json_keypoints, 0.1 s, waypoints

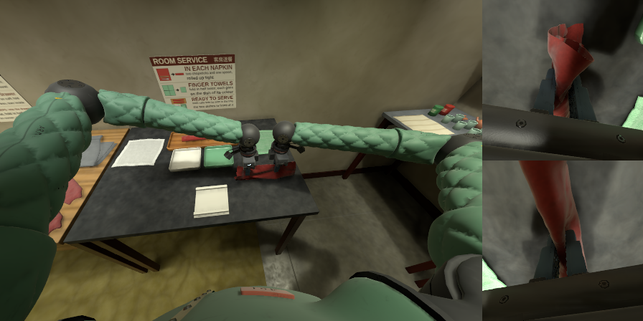R 620 -237 859, 0 0 -100, -100 2 0, 10. L 621 -99 860, 1 -1 -100, 100 -2 1, 17. Base. Head -7 46. Camera 144 -13 1438, 68 -8 -72, -12 -99 0
{"right": {"points": [620.8, -236.9, 979.4, 635.2, -237.2, 859.3, 605.4, -236.6, 859.4]}, "left": {"points": [620.0, -98.4, 979.5, 639.4, -99.4, 859.7, 602.6, -98.8, 859.4]}, "base": [0.0, 0.0, 0.000], "head": [-0.122, 0.800]}

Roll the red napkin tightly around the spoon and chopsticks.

{"right": {"points": [608.1, -237.1, 969.8, 622.0, -237.2, 849.7, 593.5, -237.2, 849.8]}, "left": {"points": [602.6, -98.2, 970.0, 625.1, -99.6, 850.8, 590.2, -99.0, 849.3]}, "base": [0.2, -0.7, 0.000], "head": [-0.123, 0.800]}
